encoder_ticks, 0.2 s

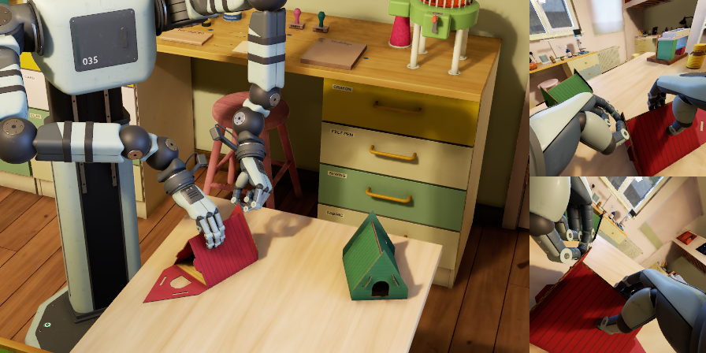R joints 66 13 94 91 37 61 -58, 536 72 72, 20 16 -97, 96 16 22, 39, tips 10 6 105, 19 56 106, 3 58 106, -11 61 102. L joints 117 15 -1 118 -33 42 2, 505 148 96, 21 -60 -77, -95 -32 -1, 0, tips 15 -35 90, 17 -44 91, 5 -37 57, -8 -35 51. Torso joints 748. Base. Camera 1829 -472 1046, -77 39 -51, 45 89 1
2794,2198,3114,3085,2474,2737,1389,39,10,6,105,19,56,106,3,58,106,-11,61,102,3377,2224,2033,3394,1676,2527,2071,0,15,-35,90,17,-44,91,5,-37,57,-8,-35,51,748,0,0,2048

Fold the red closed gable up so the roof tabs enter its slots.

2794,2199,3114,3087,2474,2737,1390,24,12,9,105,19,54,106,3,57,105,-11,61,102,3377,2228,2028,3396,1668,2524,2062,0,15,-36,89,17,-43,91,5,-37,57,-8,-35,51,748,0,0,2048
